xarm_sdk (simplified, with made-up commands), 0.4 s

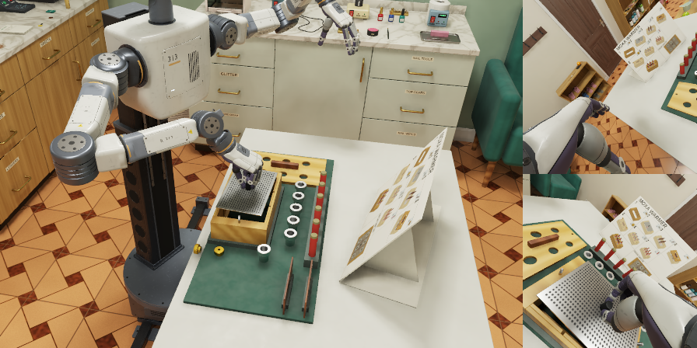R 483 -122 980, 0 0 -100, 80 60 0, 3, tips 15 34 124, 16 59 126, 7 45 63, -10 43 56, -22 42 51. L 403 425 1193, 0 0 -100, -100 0 0, 96, tips 15 12 123, 21 -106 124, 4 -106 125, -13 -107 122, -28 -104 102. Base. Camera 1189 -981 1810, -50 64 -58, 78 62 2
right.set_servo_cartesian([482.6, -121.9, 980.0, 179.9, 0.0, 126.7])
right.set_gripper_position(27)
right.move_thumb(15.1, 34.2, 124.1)
right.move_index(15.6, 59.3, 125.5)
right.move_middle(6.8, 45.0, 63.2)
right.move_ring(-9.7, 43.4, 55.6)
right.move_little(-22.1, 42.1, 50.9)
left.set_servo_cartesian([403.5, 425.2, 1192.7, 180.0, 0.0, -90.0])
left.set_gripper_position(850)
left.move_thumb(15.0, 12.0, 123.1)
left.move_index(21.1, -105.6, 124.2)
left.move_middle(4.0, -106.2, 125.3)
left.move_ring(-12.6, -106.9, 121.5)
left.move_little(-28.2, -104.4, 102.2)
base.move(0.0, 0.0, 0.0)

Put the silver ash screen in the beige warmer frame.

right.set_servo_cartesian([480.8, -120.5, 969.8, 179.6, -0.3, 127.4])
right.set_gripper_position(0)
right.move_thumb(16.3, 48.4, 119.4)
right.move_index(18.2, 45.4, 120.5)
right.move_middle(6.8, 44.3, 63.6)
right.move_ring(-9.8, 42.8, 55.8)
right.move_little(-21.8, 42.1, 51.0)
left.set_servo_cartesian([402.8, 424.6, 1192.8, 180.0, 0.0, -90.0])
